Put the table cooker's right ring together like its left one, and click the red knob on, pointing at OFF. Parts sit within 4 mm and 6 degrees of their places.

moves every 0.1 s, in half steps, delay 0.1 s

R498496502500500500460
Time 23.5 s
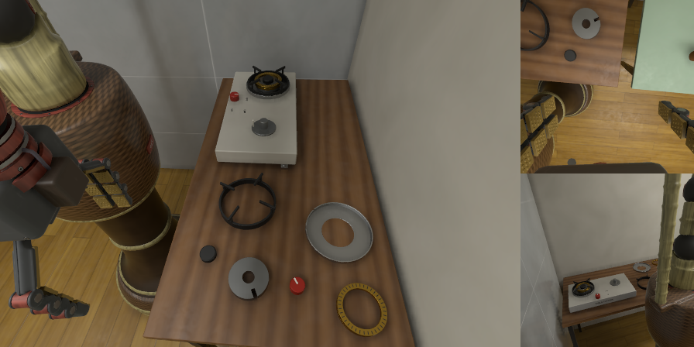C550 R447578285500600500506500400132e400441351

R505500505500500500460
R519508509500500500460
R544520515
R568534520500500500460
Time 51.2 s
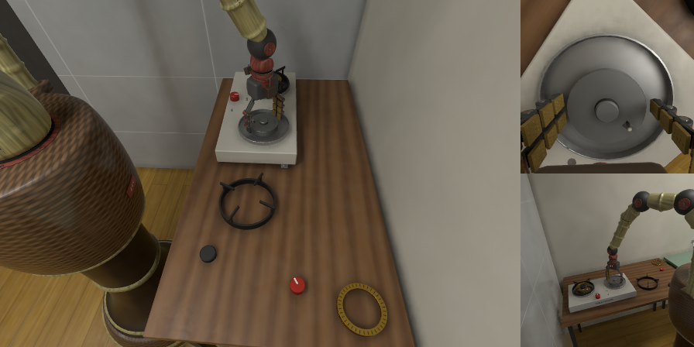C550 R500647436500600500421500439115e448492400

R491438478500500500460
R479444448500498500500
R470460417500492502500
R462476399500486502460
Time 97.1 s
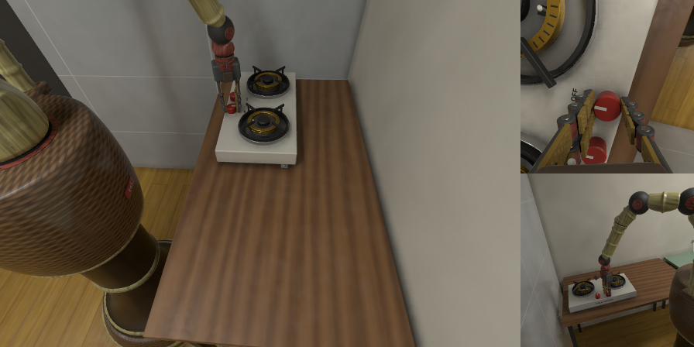C550 R469648462500600500402500478036e430492417

R498498500
hold
hold
hold
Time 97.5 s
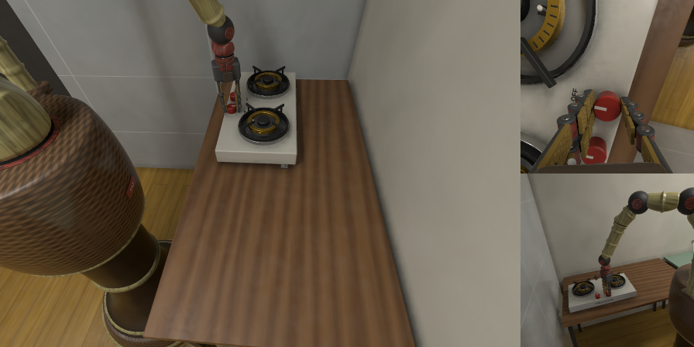C550 R469648462500600500402500478036e430491416

hold
R498494498
R498492498
hold
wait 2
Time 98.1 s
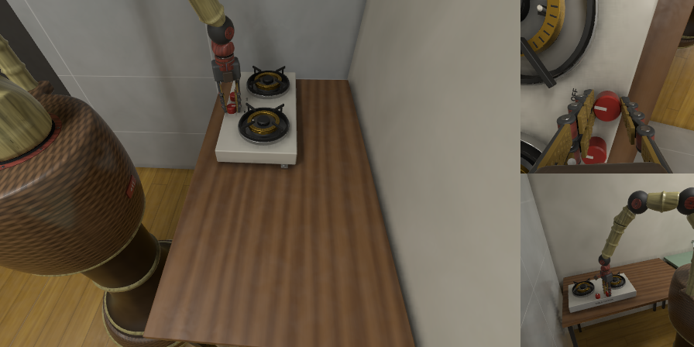C550 R469648462500600500402500478036e430490416

R496496497
hold
hold
hold
R498496498
hold
hold
hold
R498496498500500500514
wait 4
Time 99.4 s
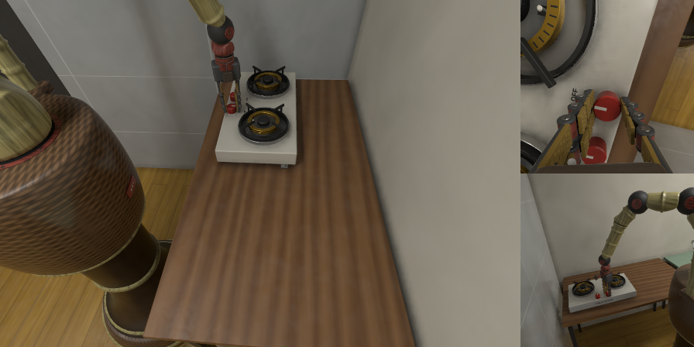C550 R469648462500600500402500478036e430491416

hold
hold
hold
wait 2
R498478498
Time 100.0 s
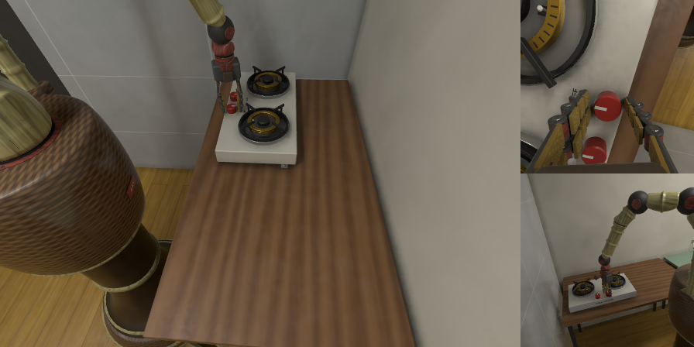C550 R469648462500600500402500478050e430491416

R498456498500500500540
R498428498500500500540
R496408497500500500540
R498396498500500500540
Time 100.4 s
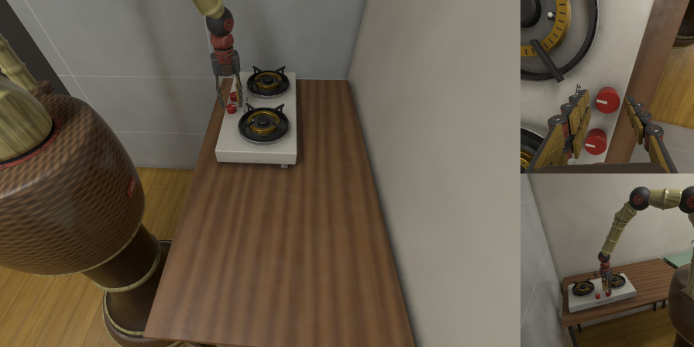C550 R469640461500600500402500478050e428485414

R498398498500500502540
R498422498498500502540
R498450500498500500536
R498476500
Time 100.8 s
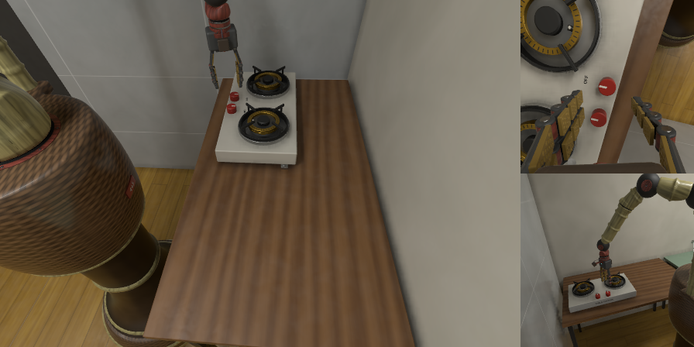C550 R468620461500600500402500478073e422471408

hold
R499496496
hold
hold
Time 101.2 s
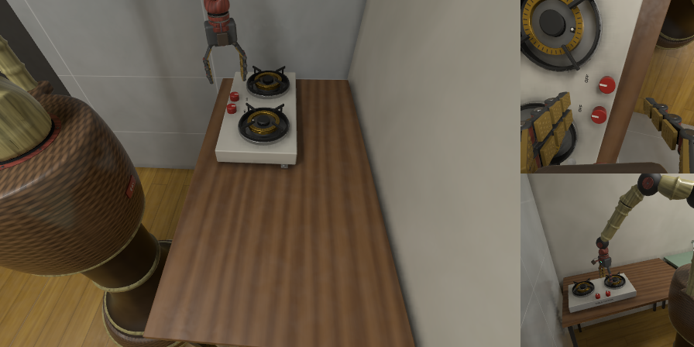C550 R469618462500600500402500478100e421470407

hold
hold
hold
hold
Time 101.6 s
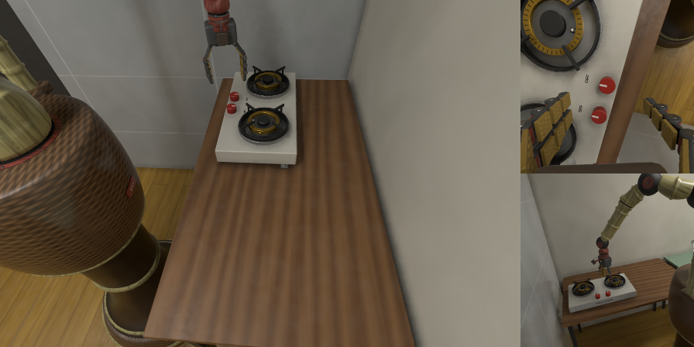C550 R469617461500600500402500478100e421470407

hold
hold
hold
hold
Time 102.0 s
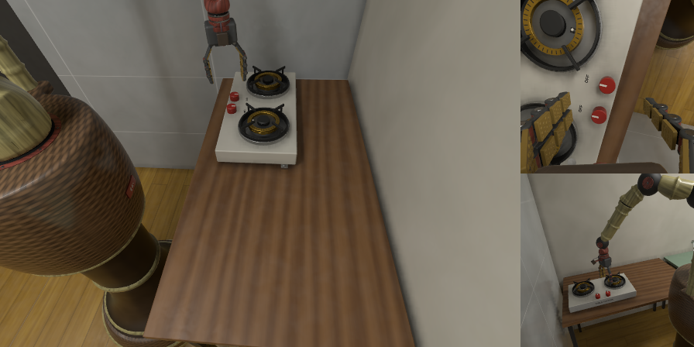C550 R469617461500600500402500478100e421470407

done
